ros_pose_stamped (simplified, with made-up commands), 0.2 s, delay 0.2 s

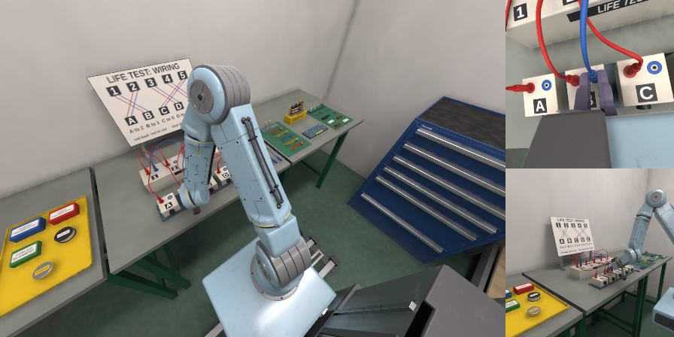R 504 103 924, 78 0 -63, 0 -100 0, 11. Base. Camera 3 137 1497, 54 -40 -74, -60 -80 0
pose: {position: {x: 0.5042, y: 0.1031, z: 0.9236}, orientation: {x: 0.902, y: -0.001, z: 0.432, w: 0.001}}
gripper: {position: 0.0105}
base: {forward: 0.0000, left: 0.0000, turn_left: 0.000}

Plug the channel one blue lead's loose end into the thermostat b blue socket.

pose: {position: {x: 0.5048, y: 0.1026, z: 0.9101}, orientation: {x: 0.903, y: -0.002, z: 0.430, w: 0.002}}
gripper: {position: 0.0000}
base: {forward: 0.0000, left: -0.0002, turn_left: 0.000}
